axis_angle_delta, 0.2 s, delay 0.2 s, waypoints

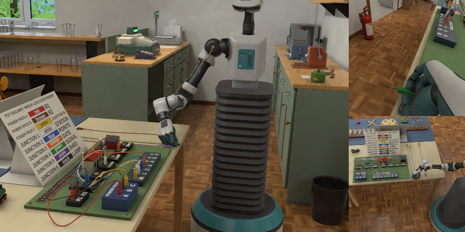R 520 -296 755, -1 42 -91, 100 4 0, 1, tips 18 35 105, 19 57 107, 6 44 64, -10 41 57, -22 41 52. Base. Camera 2356 42 1416, -95 -18 -26, -19 98 2

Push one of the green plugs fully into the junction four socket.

position: 0.0 -0.1 1.8; rotation: 0.72 0.70 -0.02 0.3; gripper: 0.0; thumb: 0.0 0.5 -0.2; index: 0.0 -0.6 -0.2; middle: 0.0 0.0 0.0; ring: -0.1 0.1 0.0; little: 0.0 0.0 0.0
base: 0.0 0.0 0.0
